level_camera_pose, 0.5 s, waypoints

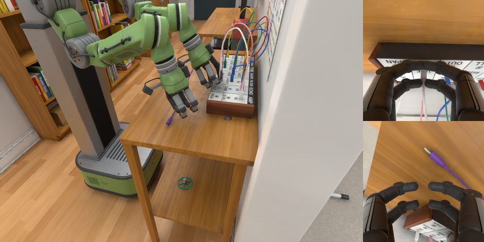R -2 384 537, 30 95 -5, -39 18 90, 15, tips 19 -16 131, 18 16 130, -18 16 130, -18 -16 130. L 109 360 673, 51 85 -15, 27 0 96, 0, tips 18 5 130, 18 -4 131, -18 -9 130, -18 10 130. Base. Camera 1183, -3 61 79, 100 4 0
R500596384530595495461518590015t500500500i500500500m500500500r500500500 L527590418551585485527500596000t500500500i500500500m500500500r500500500 B500500500

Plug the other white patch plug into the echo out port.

R500596384530595495461518590016t500501500m500501500r500499500 L527590418551585485527500596016t500512501i500488500m500492500r500506500
